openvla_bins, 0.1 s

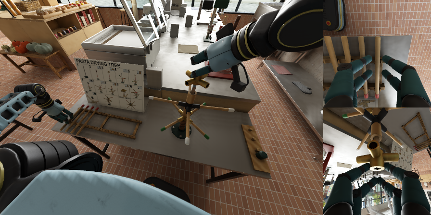R 115 -127 341, -33 -4 94, -89 35 -29, 25, tips 19 -20 130, 19 21 131, -19 5 131, -19 -5 131. L -564 69 638, 0 63 78, -97 -18 15, 21, tips 19 18 131, 19 -19 131, -19 -18 131, -19 19 131. Base. Camera 1368, 0 -63 -78

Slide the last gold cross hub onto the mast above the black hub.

127 129 130 128 128 128 24 128 128 128 128 128 128 128 128 128 128 128 128 128 128 128 128 128 128 48 128 128 128 128 128 128 128 128 128 128 128 128 128 128 128
